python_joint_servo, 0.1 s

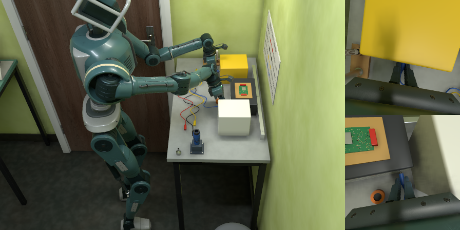R joints 72 -10 -109 42 -120 73 -105, 575 -4 49, 34 -32 -88, -20 -94 26, 10. L joints 35 8 0 66 7 -88 -16, 588 289 49, 24 -1 -97, -21 -98 -5, 11. Torso joints 477. Base. Camera 204 -1385 1376, 5 72 -70, 99 -13 -6
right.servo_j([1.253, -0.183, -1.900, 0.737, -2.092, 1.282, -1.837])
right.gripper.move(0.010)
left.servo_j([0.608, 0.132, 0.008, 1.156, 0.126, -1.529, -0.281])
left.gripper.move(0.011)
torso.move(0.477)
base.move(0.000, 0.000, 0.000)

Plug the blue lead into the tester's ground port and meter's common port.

right.servo_j([1.247, -0.195, -1.898, 0.700, -2.090, 1.268, -1.861])
right.gripper.move(0.000)
left.servo_j([0.623, 0.130, 0.007, 1.128, 0.127, -1.508, -0.283])
left.gripper.move(0.000)
